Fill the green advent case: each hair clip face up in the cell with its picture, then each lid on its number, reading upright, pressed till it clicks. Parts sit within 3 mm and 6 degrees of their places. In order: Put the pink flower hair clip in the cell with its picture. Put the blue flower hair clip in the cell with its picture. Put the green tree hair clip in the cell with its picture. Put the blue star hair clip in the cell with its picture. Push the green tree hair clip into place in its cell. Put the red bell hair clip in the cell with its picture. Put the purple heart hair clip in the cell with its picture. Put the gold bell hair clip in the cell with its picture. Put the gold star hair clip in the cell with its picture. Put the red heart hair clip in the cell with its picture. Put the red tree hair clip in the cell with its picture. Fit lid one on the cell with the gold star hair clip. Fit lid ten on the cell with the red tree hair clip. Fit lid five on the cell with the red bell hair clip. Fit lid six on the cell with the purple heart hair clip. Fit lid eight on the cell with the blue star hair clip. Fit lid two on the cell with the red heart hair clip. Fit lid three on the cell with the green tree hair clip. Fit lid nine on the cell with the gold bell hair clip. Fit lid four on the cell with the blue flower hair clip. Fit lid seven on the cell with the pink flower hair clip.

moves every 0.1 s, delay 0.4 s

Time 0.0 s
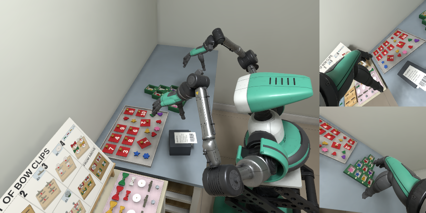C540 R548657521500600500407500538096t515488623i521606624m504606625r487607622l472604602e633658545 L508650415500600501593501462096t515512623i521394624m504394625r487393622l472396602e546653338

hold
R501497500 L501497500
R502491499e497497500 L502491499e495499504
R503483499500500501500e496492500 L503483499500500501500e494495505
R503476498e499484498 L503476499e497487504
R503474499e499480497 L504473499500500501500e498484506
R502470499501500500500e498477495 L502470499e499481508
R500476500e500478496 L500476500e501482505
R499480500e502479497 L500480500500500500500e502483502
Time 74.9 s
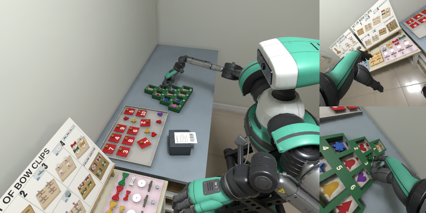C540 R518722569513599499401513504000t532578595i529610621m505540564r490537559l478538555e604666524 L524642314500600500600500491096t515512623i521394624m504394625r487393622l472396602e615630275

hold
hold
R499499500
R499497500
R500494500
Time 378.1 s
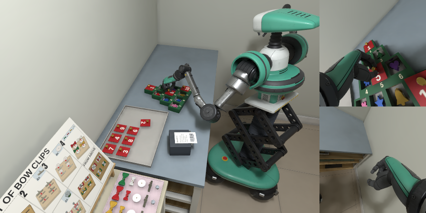C540 R690656643500600500441500581010t515529624i515565626m506544574r490540566l478539559e749677606 L513718551497600499591502460010t515465624i523440625m506440625r490458558l479459553e567697466

hold
L500500500
L500501500
L501505499
L502508499499500499500
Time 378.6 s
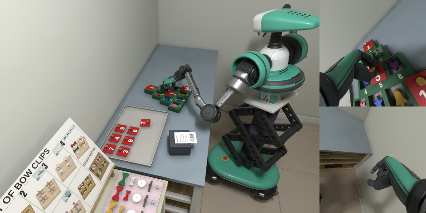C540 R690656643500600500441500581010t515529624i515565626m506544574r490540566l478539559e749677606 L513719551497600499591503460010t515465624i523440625m506440625r490458560l478460554e568698465

L502511499
L502514499
L502514499499500498500
hold
hold
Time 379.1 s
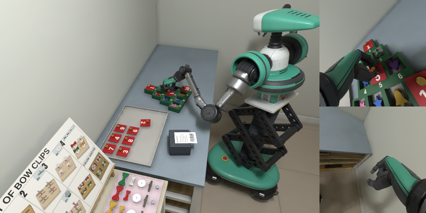C540 R690656643500600500441500581010t515529624i515565626m506544574r490540566l478539559e749677606 L513720551497600499591503460009t515463624i524440625m506439625r490458560l478460554e568698465

L501512499499500499500
L500506500499500500500
L499500501500500501500
L499496501
L499494500
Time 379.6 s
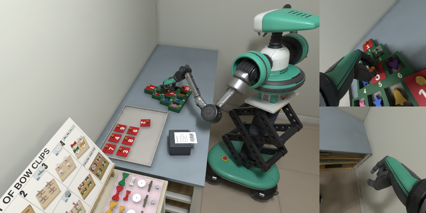C540 R690657643500600500441500580010t515529624i515565626m506544574r490540566l478539559e749677606 L513720550497600499592502460009t515462623i524439625m506438625r490458560l478460554e568698465

L500494500t500496499i500500501m501502499l501500501
hold
hold
hold
Lt500497499i500501499m500502499
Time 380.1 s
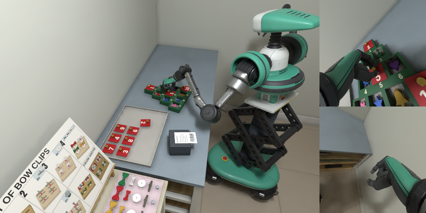C540 R690656643500600500441500581010t515529624i515565626m506544574r490540566l478539559e749677607 L513719551497600499592503460010t515464624i524440625m506440625r490458560l478460554e568698465

Lt500499500i500500499m500501500
Lt500501500i500499500m500499500
Lt500501500i500498501m500498500
Lt500502500i500497501m500498500
Lt500503500i500497500m500497500
Lt500506500i500495500m500495500r500500501l500500501
Lm500497500r500500502l500500502
Lt500504500i500498500m500499500
Lr500500502l500500502
L500499500r500500502l500500502
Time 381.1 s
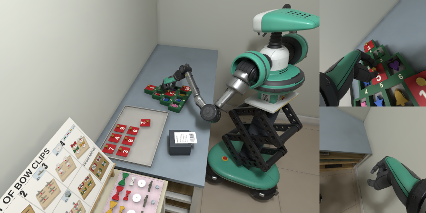C540 R690656643500600500441500581010t515529624i515565626m506544574r490540566l478539559e749677606 L513718551496600499592503460015t515466624i524437626m506436625r490458560l479460555e568698466

L500497500t500501500r500500502
L500494500
L500491500r500501501l500501501
L500489500r500501501
hold
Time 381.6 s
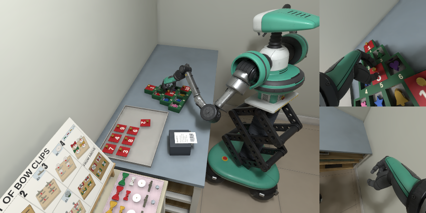C540 R690656643500600500441500581010t515529624i515565626m506544574r490540566l478539559e749677606 L513718551496600499592503460024t515472624i524433626m506433625r490458564l478460558e568698466

L500497500r500501501l501500501
hold
hold
L499496498
L497492494e497495496
